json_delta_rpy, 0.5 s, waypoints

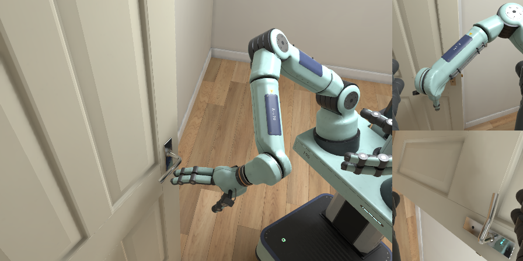R 685 -183 1024, 50 -50 -71, 50 -50 70, 152, tips 0 -92 177, 15 90 178, -15 90 178. L 386 60 1345, 47 -88 -8, -88 -48 1, 152, tips 0 92 177, 15 -91 178, -15 -91 178. Camera 1030 333 1950, -38 -58 -72, -85 52 2

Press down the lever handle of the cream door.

{"right": {"position": {"x": 12.0, "y": -25.1, "z": -7.3}, "rotation": {"roll": 0.2, "pitch": -0.2, "yaw": 0.0}, "thumb": {"thumb_x": 0.0, "thumb_y": 0.1, "thumb_z": 0.0}, "index": {"index_x": 0.0, "index_y": -0.1, "index_z": 0.1}, "middle": {"middle_x": 0.0, "middle_y": -0.1, "middle_z": 0.1}}, "left": {"position": {"x": 0.0, "y": 0.3, "z": 0.0}}}
